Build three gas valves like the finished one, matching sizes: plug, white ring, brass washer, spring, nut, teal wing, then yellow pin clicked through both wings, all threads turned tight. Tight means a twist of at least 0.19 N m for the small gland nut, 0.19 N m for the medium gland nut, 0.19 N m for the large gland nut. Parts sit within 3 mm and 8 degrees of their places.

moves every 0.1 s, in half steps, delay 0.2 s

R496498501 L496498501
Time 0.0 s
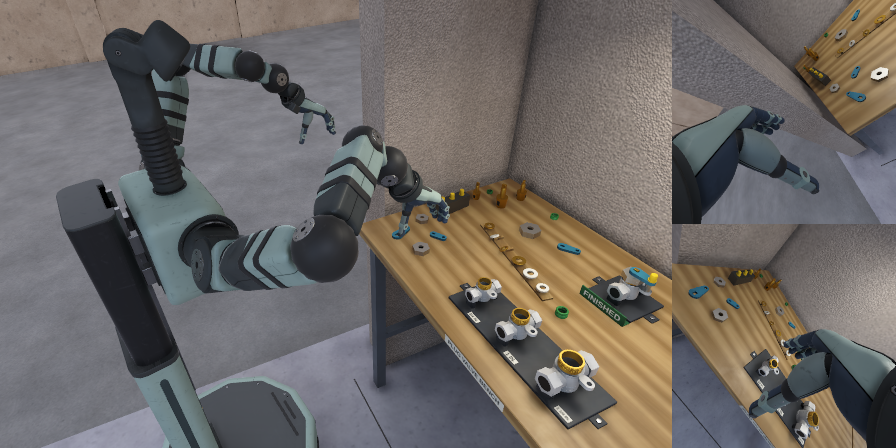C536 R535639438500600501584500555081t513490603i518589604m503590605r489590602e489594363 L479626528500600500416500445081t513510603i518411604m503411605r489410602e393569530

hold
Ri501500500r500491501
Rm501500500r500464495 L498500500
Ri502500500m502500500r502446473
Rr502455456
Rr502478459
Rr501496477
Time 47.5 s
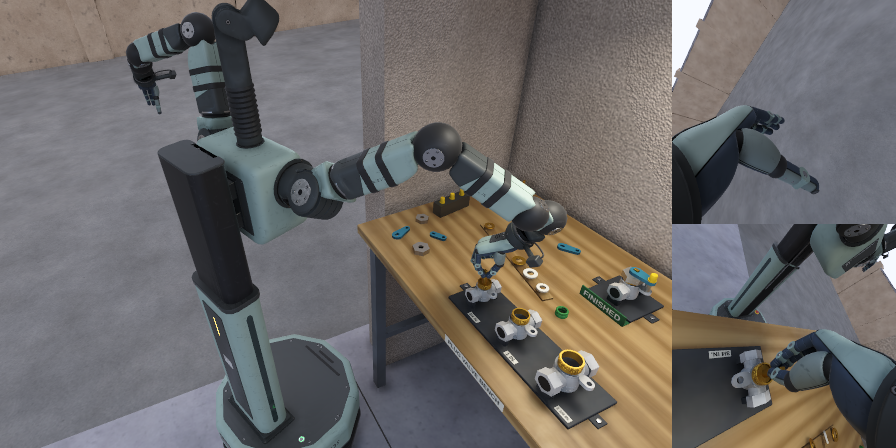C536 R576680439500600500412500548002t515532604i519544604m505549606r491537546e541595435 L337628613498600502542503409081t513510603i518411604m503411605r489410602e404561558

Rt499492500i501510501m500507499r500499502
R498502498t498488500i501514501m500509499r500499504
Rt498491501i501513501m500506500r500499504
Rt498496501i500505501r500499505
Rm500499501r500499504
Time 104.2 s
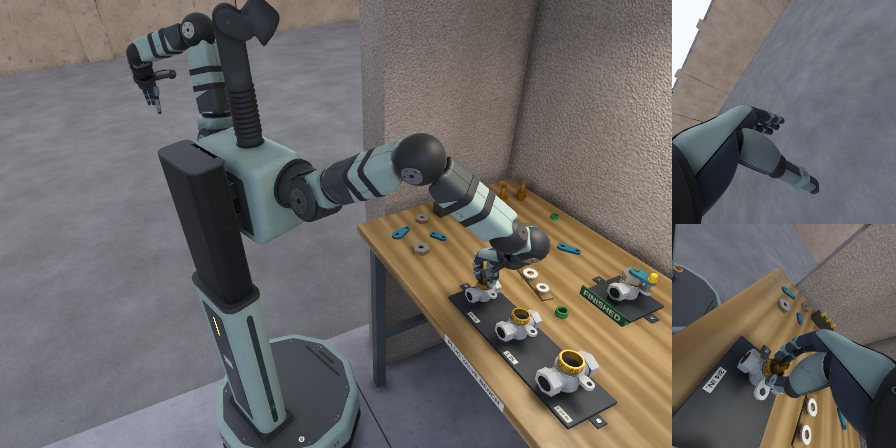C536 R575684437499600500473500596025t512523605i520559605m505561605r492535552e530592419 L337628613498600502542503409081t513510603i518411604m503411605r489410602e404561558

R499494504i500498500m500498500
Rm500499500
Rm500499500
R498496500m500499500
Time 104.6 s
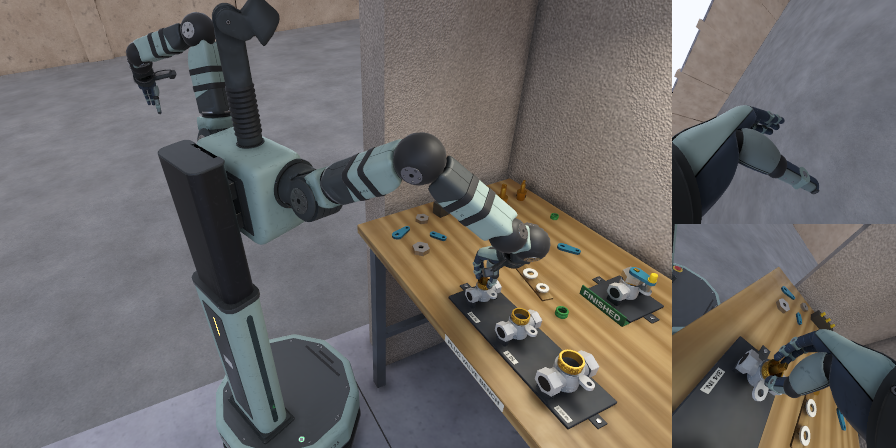C536 R576683438499600500473500596023t512522605i520557605m505559605r492534556e530592419 L337628613498600502542503409081t513510603i518411604m503411605r489410602e404561558

Rm500498500
hold
hold
R500498502
R501498504
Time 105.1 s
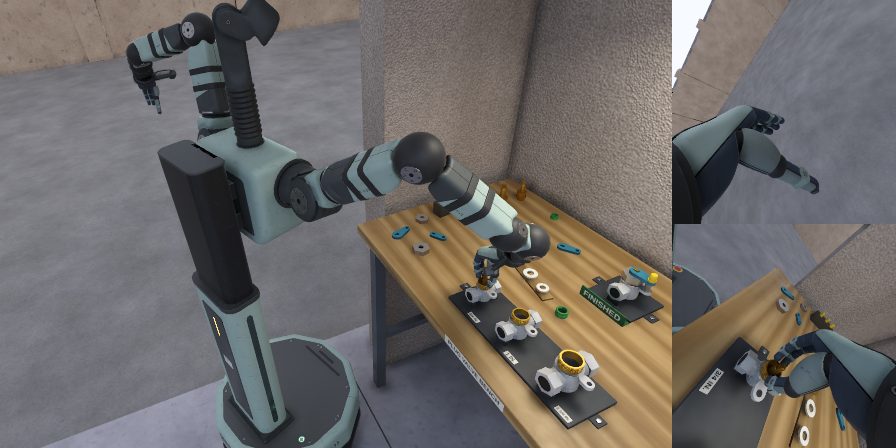C536 R576683438499600500473500596022t512522605i520557605m505557605r492534556e530592419 L337628613498600502542503409081t513510603i518411604m503411605r489410602e404561558

R501498504
R503498504
hold
hold
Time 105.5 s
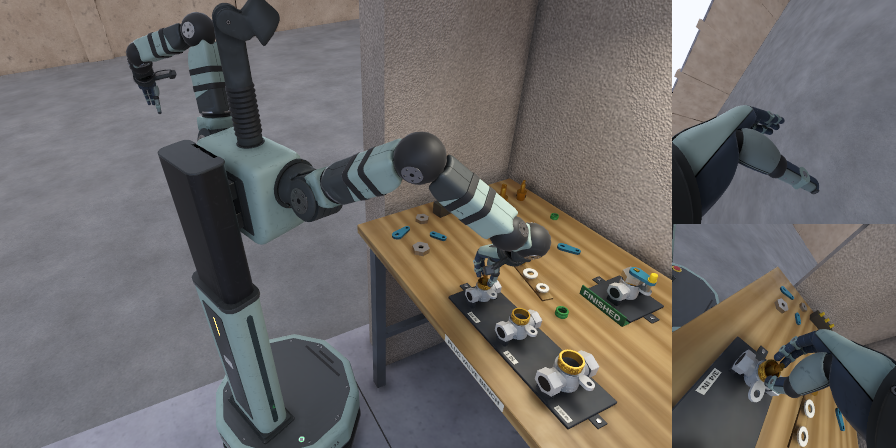C536 R576683439499600500473500596022t512522605i520557605m505557605r492534556e530592419 L337628613498600502542503409081t513510603i518411604m503411605r489410602e404561558

hold
Rt501505499i500498500m500497500
Rt501506499i500496500m500495500
hold
Rt500504500i500496500m500495500
Ri500496500m500495500
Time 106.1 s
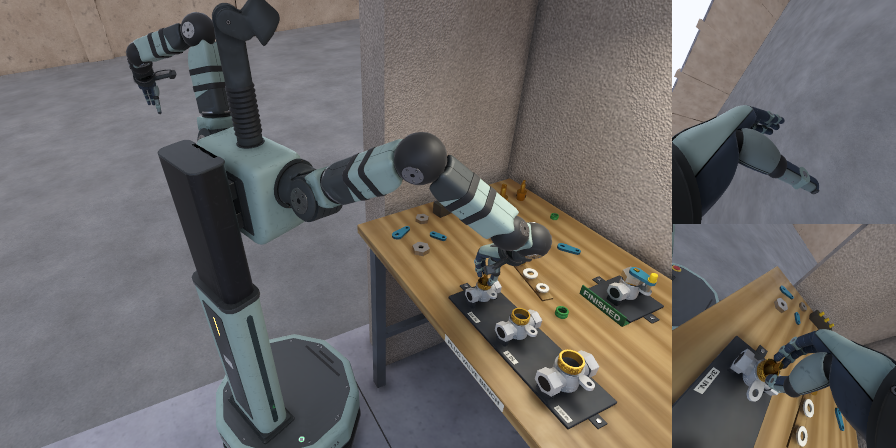C536 R576683439499600500473500596014t513527604i520554605m505553605r492534556e530592419 L337628613498600502542503409081t513510603i518411604m503411605r489410602e404561558

Rt500503500i500496500m500495500
Rt500503500i500496500m500495500
Rt500504500i500501500m500495500
Rt500499500i500501500m500495500
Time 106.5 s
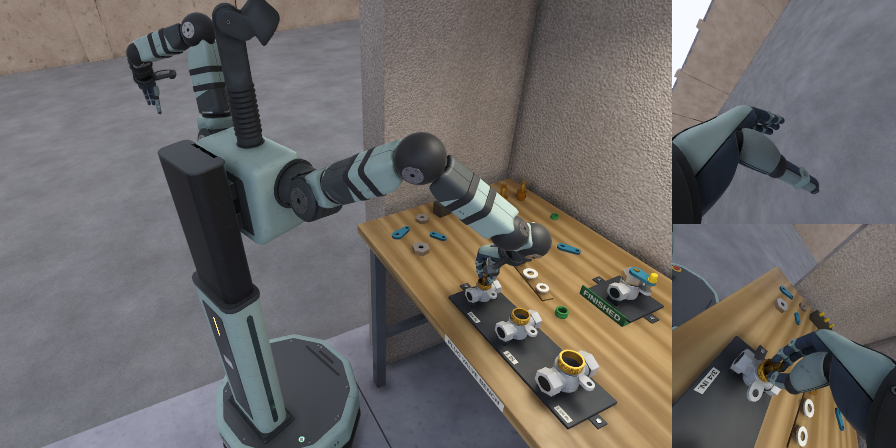C536 R576683439499600500473500596007t513530604i520551605m505548605r492534556e530592419 L337628613498600502542503409081t513510603i518411604m503411605r489410602e404561558

Rt500502499i500498499m500499499
Rt501507498i499495499m500498498r500500498
Rt500506498
Rt500506498m500497498r500500497
Rt501507498i499495499
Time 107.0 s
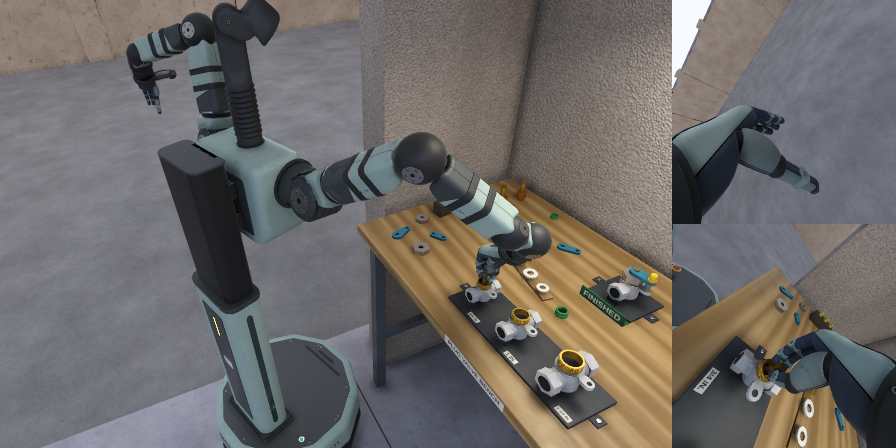C536 R577683439499600500473500596004t513531604i520550605m505545605r492534553e530592419 L337628613498600502542503409081t513510603i518411604m503411605r489410602e404561558

Ri499495498r500500498
Rr500500498
Rt501508498i499494498m499497499r500500498
Rr500500498
hold
Rr500500498
hold
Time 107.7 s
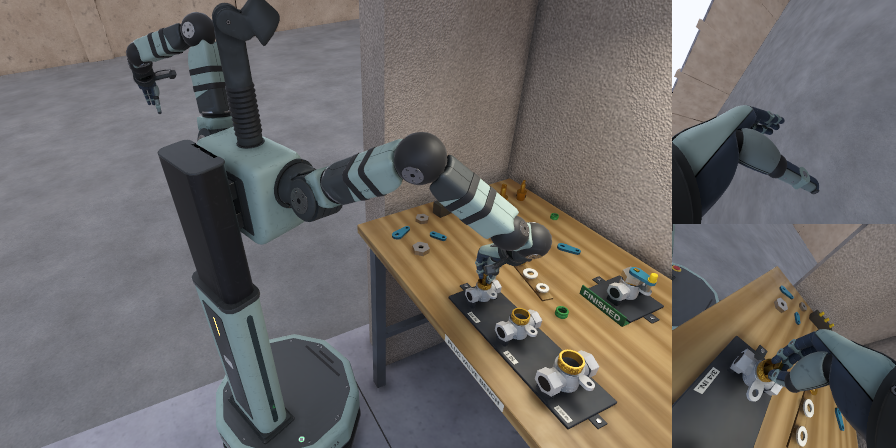C536 R576683439499600500473500596002t513532604i520550605m505543604r492534550e530592419 L337628613498600502542503409081t513510603i518411604m503411605r489410602e404561558

hold
Rt501508497i499493498m501500500r500501499
R498500502t501509497i499492498m501499500
hold
Rt501511496m500499500r500501499
Rt501512496i498492497
R498500500
Rr499501499
Rt501512495
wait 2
